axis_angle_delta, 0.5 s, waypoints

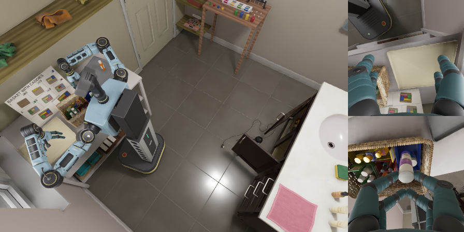R 426 -144 1003, -16 9 -98, -53 -85 1, 21, tips 18 -18 130, 19 19 131, -19 6 126, -19 -6 126. L 346 315 1022, 4 -3 -100, 50 87 0, 112, tips 19 66 131, 19 -66 131, -19 -66 131, -19 66 131. Base. Camera -588 424 2210, 17 -41 -90, -94 -33 -3

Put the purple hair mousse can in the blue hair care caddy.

right position: -0.1 0.0 -1.1; rotation: 0.43 -0.30 0.85 1.2; gripper: 0.7; thumb: 0.0 1.1 -0.4; index: 0.0 -2.0 -0.8; middle: 0.0 -0.5 -0.2; ring: 0.0 0.5 -0.2
left position: 0.0 0.0 0.0; index: 0.0 0.0 0.0; middle: 0.0 0.0 0.0; ring: 0.0 0.0 0.0
base: 0.0 0.0 0.0
